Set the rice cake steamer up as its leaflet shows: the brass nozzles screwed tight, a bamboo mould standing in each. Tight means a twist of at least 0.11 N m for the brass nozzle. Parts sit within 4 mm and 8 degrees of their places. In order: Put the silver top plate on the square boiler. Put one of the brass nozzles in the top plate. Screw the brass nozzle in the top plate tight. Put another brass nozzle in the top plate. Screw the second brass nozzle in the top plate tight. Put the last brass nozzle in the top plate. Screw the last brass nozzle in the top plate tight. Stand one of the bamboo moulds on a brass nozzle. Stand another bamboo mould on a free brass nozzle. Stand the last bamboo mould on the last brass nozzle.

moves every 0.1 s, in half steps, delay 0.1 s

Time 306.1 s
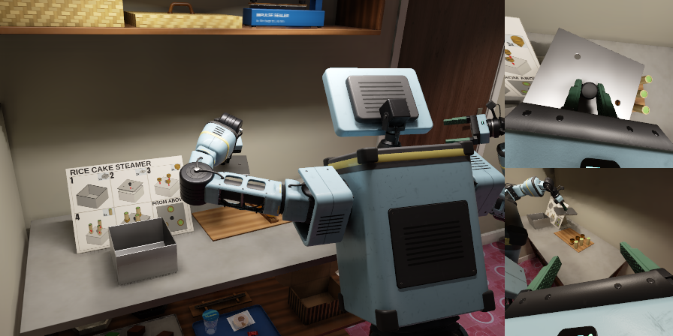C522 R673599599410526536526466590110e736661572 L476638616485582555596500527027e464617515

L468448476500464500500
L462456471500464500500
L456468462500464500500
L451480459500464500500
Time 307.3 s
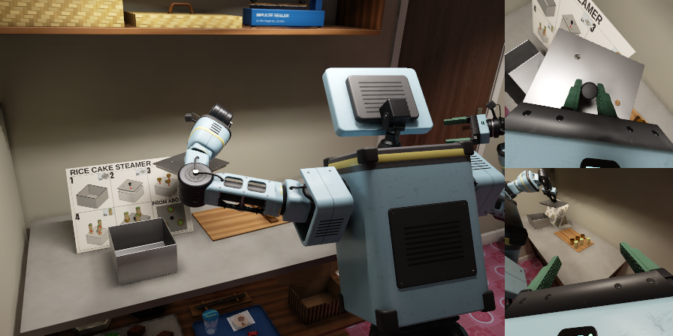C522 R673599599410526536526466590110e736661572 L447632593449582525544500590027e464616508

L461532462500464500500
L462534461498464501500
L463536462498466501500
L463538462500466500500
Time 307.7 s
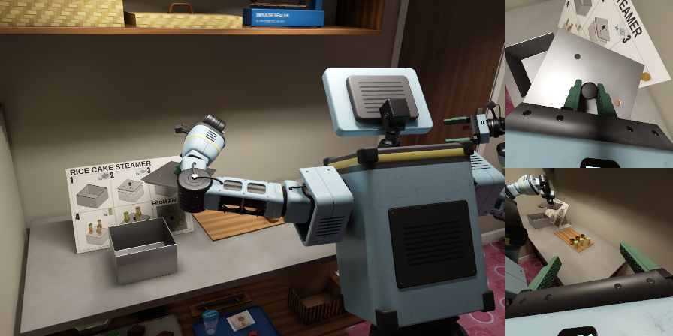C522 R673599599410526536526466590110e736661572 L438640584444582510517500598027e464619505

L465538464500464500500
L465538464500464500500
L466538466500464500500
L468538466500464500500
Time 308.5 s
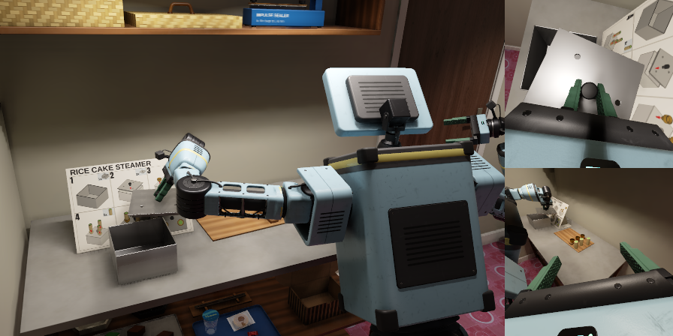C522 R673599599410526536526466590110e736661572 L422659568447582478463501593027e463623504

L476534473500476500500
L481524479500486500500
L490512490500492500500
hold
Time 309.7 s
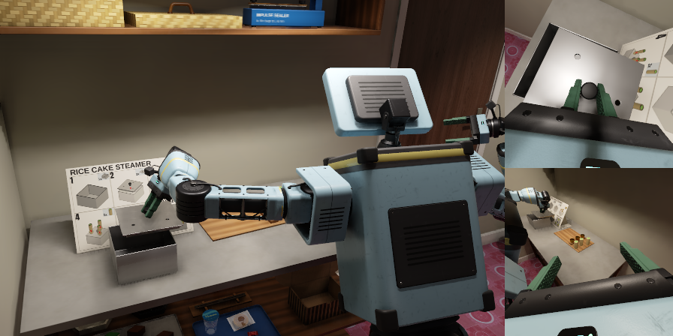C522 R673599599410526536526466590110e736661572 L415668557452582468445500584027e463625500

L489514444
L493520463
L497522482
L501520494
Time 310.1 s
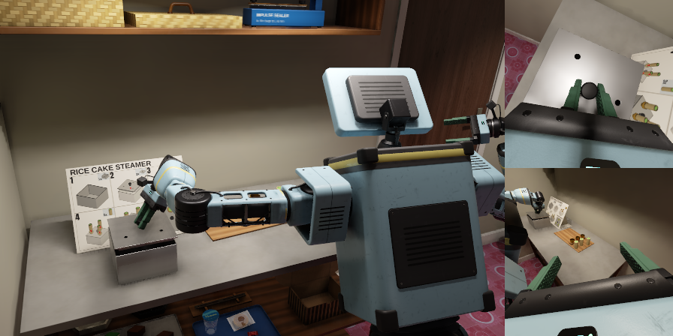C522 R673599599410526536526466590110e736661572 L412672544452582469445499583027e465625489

L502518499
L501514502
L501506502
hold
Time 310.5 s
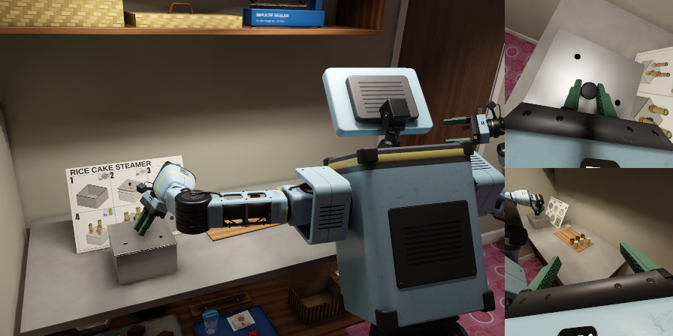C522 R673599599410526536526466590110e736661572 L412676544452582469444499583027e465625489

hold
L502502499500500500529
hold
hold
hold
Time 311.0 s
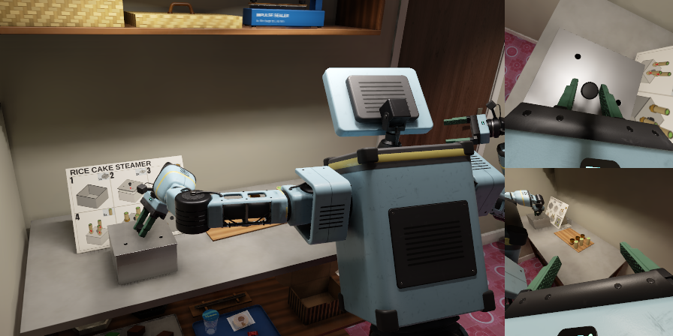C522 R673599599410526536526466590110e736661572 L412676544452582469444499583047e465625488

hold
hold
L501484502500502500503
L506458505500506497500
L523444518504514495500
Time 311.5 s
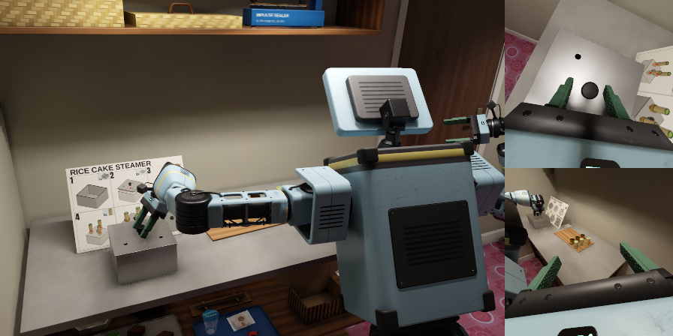C522 R673599599410526536526466590110e736661572 L412675544452582469445499583056e465625488

L545448536504526492500
L564462548505532489500
L573480554505534489500
L578496558502534489500
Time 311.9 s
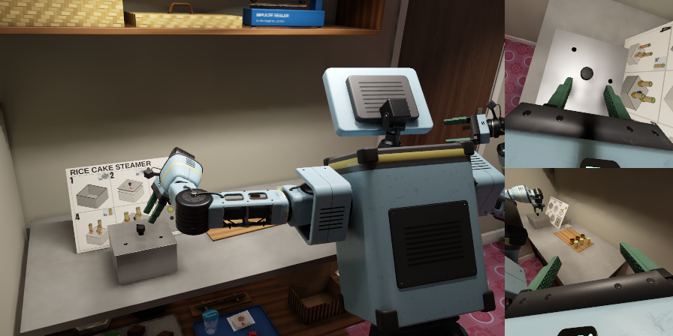C522 R673599599410526536526466590110e736661572 L422664551452586480460499592059e465624487

L579506559502534489500
L578510558504534488500
L579512556502534486500
L579514556501534487500
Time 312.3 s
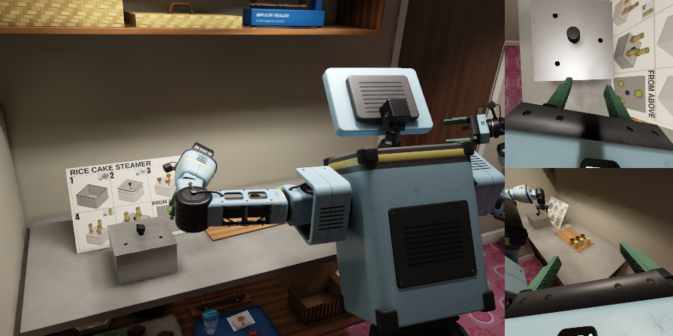C522 R673599599410526536526466590110e736661572 L439665563456590494486500599059e465624490

L579516556499534488500
Re500502500 L579516556499534488500e495492538
L580514554498534487500
L582512557498536487500
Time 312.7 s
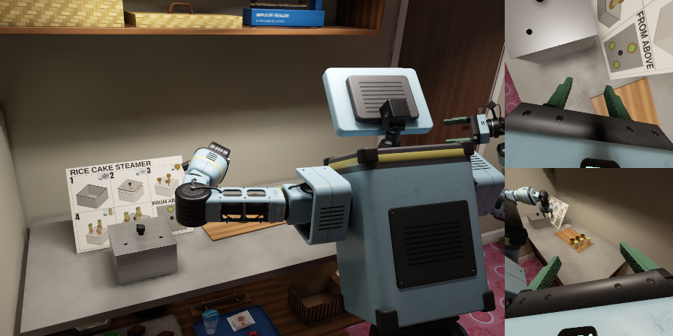C522 R673599599410526536526466590110e736661572 L456668576464593504511500599059e464624497

L583518554496536488500
L581516555496534488500
L580514554496534488500
L580514554496534488500
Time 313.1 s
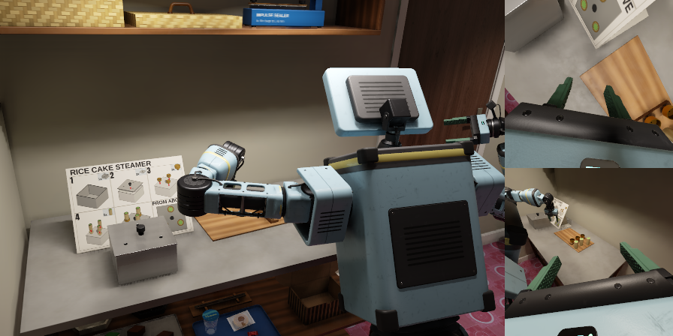C522 R673599599410526536526466590110e736661572 L474671588474596510538501593059e463623509

L580516551495534489500e509494565
L579514552493534490500e513492570
L580514554493536490500e517494572
L580516551493534490500e522504575
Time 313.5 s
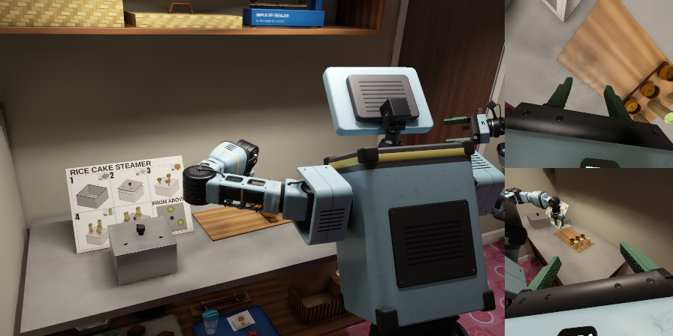C522 R673599599411526536526466590110e736661572 L492674599485598511561500580059e465622524

L580514551494534492500e526504575
L579518549493534493500e532506576
L579516549491534491500
L575524547490534493500
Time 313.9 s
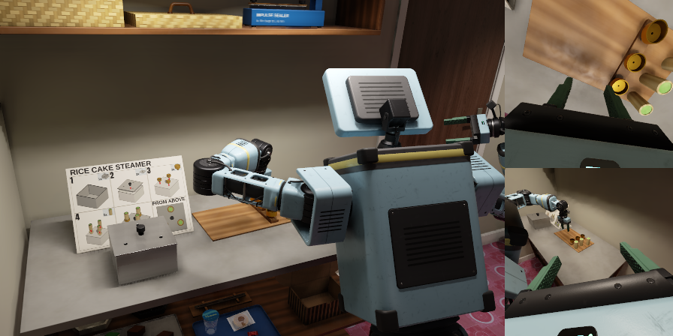C522 R673599599410526536526466590110e736661572 L510678611494599508579500561059e471622541

L575530547491534494500
L558534537492528496500
L535538522495520496500
L517530510497510500500
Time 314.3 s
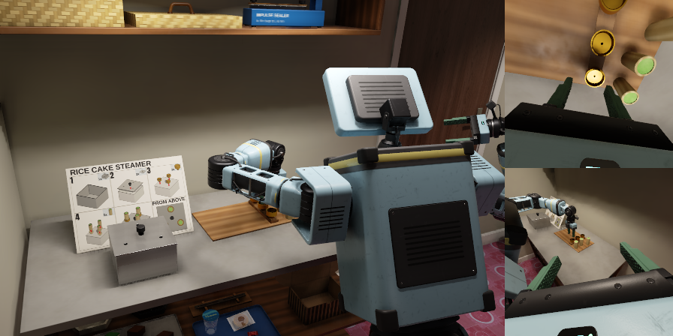C522 R673599599410526536526466590110e736661572 L525684621499600501592500539059e481626557

L505514504
hold
L499500498502500499500
hold
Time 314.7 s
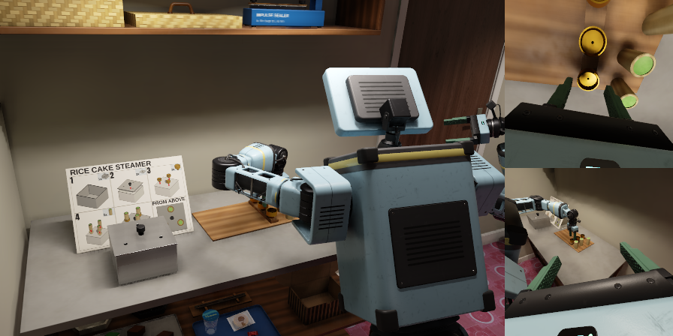C522 R673599599410526536526466590110e736661572 L527688622499600500594501535059e483628559

L500500500
L500514500
L499538498
L498550497
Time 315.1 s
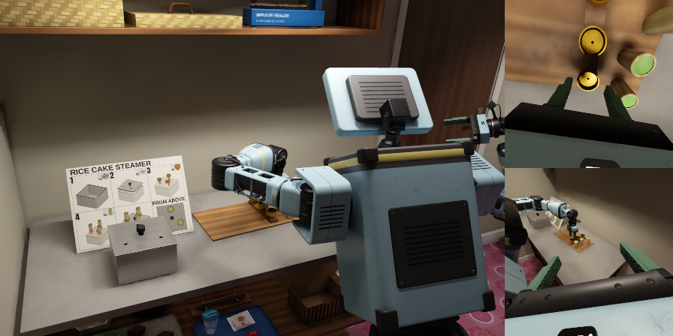C522 R673599599410526536526466590110e736661572 L527689622500600500594500535059e482628559

L500550497e504518502
L500536500e502506503
L500516500e501504502
hold
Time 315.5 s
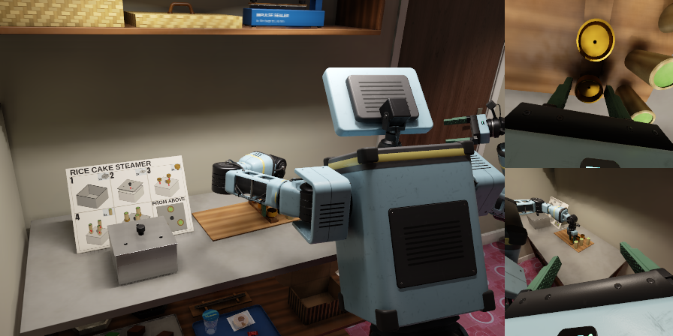C522 R673599599410526536526466590110e736661572 L527699621500600500594500535059e483632559

hold
L500502500500500500460
L500500500500500500460
L500500500500500500460
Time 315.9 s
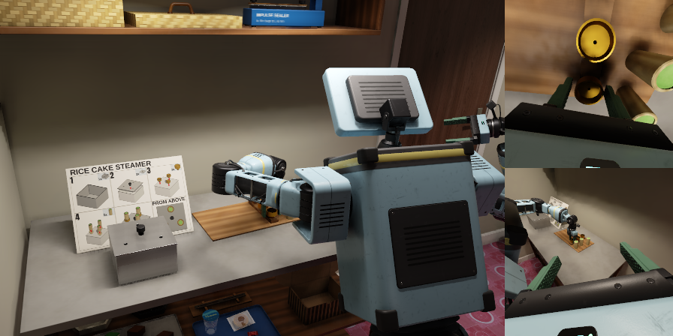C522 R673599599410526536526466590110e736661572 L527700621500600500594500535053e483632559

L500500500500500500490
L500500500500500500490
L500500500500500500490
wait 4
L499470498500496500500
L492440499500492500500
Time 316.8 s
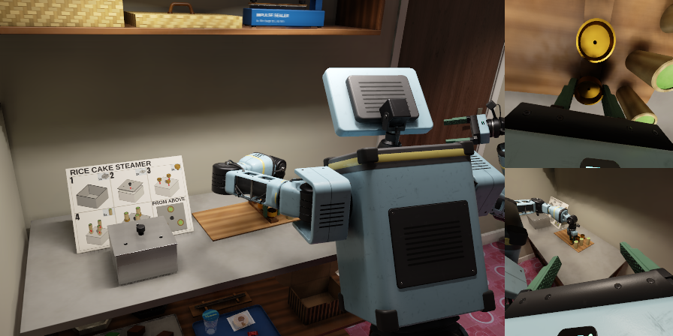C522 R673599599410526536526466590110e736661572 L527699621500600500593500536046e483632559

L467430494500480500500
L440438484500468500500
L422450480500464500500
L414464480497464500500
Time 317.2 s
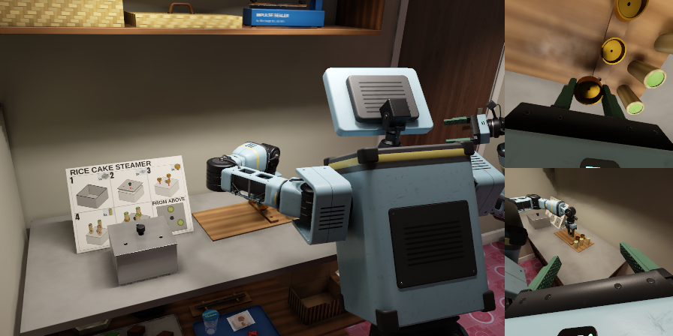C522 R673599599410526536526466590110e736661572 L518685619500600501586500552046e479627554

L410470481498464501500
L409474479500464500500e474484453
L408478477500464500500
L409480476500464500500
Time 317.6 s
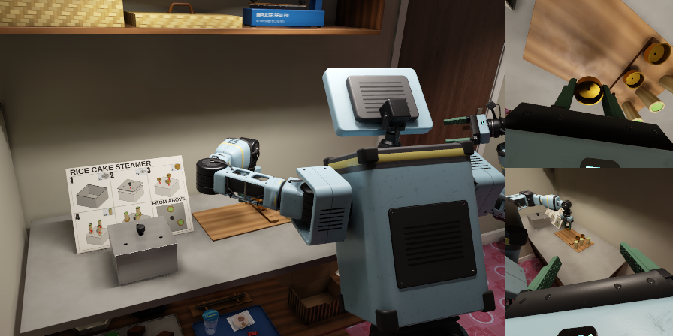C522 R673599599410526536526466590110e736661572 L501679615500600500571500571046e472624543

L409480476500464500500
L410482473501464502500
L411482468500462503500
L411480465498462501500
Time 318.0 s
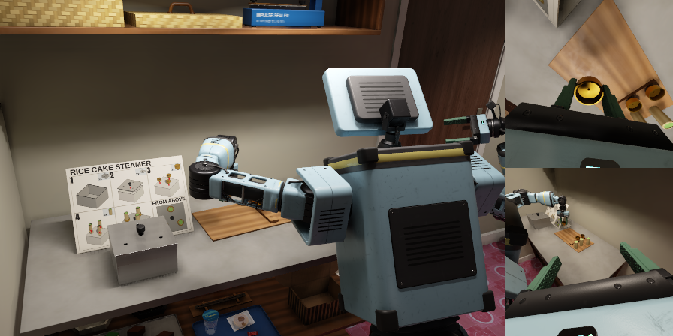C522 R673599599410526536526466590110e736661572 L478675609500600500545500589046e468623533

L413480464500464500500
L415482460500464500500
L417480456500464500500e492490464
L419480452500464500500
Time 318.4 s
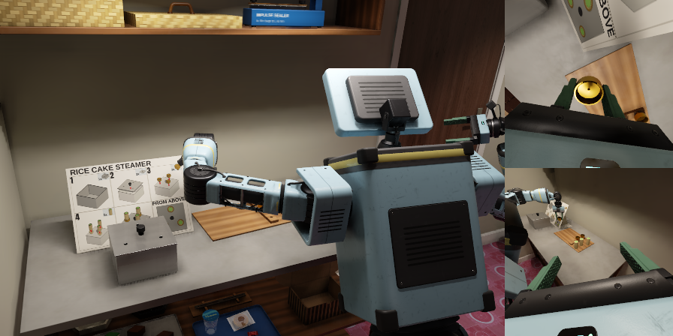C522 R673599599410526536526466590110e736661572 L459671600501600500518500598046e465622524

L420480449500464503500
L423482447498464501500
L425480446500464500500
L427482442500464500500
